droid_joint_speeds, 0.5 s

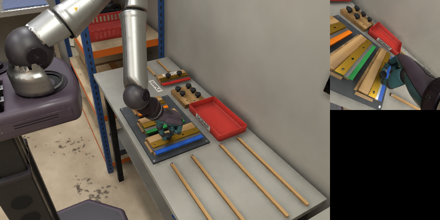R joints -11 66 -40 129 142 60 -141, 406 -116 907, 0 0 -100, 100 0 0, 10, tips 10 29 125, 19 62 126, 7 45 69, -10 42 62, -21 41 56. Torso joints 837. Base. Camera 76 -731 1552, 36 71 -61, 89 -46 0

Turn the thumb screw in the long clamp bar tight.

[0.00, 0.00, 0.00, 0.00, 0.00, 0.00, 0.00, 0.83, 0.000, -0.037, 0.008, -0.006, 0.037, 0.008, 0.000, 0.000, 0.000, 0.000, 0.000, 0.000, 0.000, 0.000, 0.000, 0.000, 0.000, 0.000, 0.000]
